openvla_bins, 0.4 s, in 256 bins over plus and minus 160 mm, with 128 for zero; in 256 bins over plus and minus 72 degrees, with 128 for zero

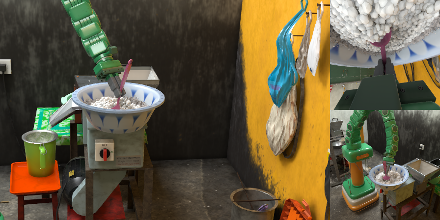R -162 -61 1800, 44 87 -21, 69 -18 70, 9. Camera 1398, 5 -94 -34

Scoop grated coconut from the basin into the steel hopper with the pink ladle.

137 146 127 150 120 155 0
